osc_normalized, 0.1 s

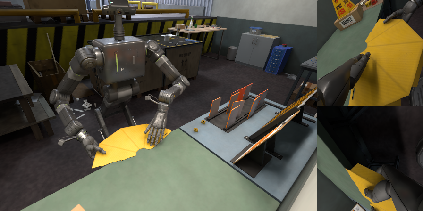R 394 -331 819, 87 46 14, 19 -5 -98, 9, tips 16 33 124, 21 56 125, 4 58 125, -12 54 122, -28 57 110. L 410 -29 823, -17 1 -99, -60 79 11, 29, tips 55 -104 74, 27 -143 97, 4 -153 102, -18 -145 97, -40 -121 88. Base. Camera 1018 -504 1487, -66 54 -53, 62 79 3

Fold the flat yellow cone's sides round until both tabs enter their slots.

[0.000, 0.000, 0.000, 0.000, 0.000, 0.000, 0.97, 0.000, 0.008, 0.000, 0.000, -0.009, 0.001, 0.000, -0.008, 0.000, 0.000, 0.000, 0.000, 0.000, 0.000, 0.000, 0.000, 0.000, 0.000, 0.000, 0.000, 0.000, 0.71, 0.000, 0.000, 0.000, 0.000, 0.000, 0.000, 0.000, 0.000, 0.000, 0.000, 0.000, 0.000, 0.000, 0.000, 0.000, 0.000, 0.000, 0.000]
